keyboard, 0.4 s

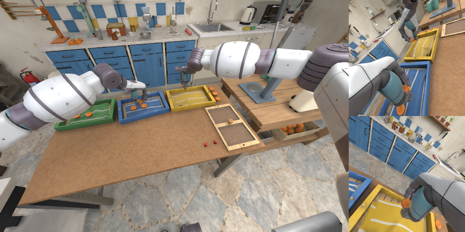R 71 484 696, 0 100 1, -16 -1 99, 30, tips 21 32 154, 30 84 155, 5 83 154. L -200 488 526, 0 100 0, -53 0 -85, 22, tips 21 -33 153, 30 -69 154, 5 -82 154. Base. Head -12 50. Camera 601, 0 77 64, 100 0 0

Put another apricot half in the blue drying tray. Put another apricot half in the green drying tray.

R> a63 s27 q3 x15 L> a80 q11 x14
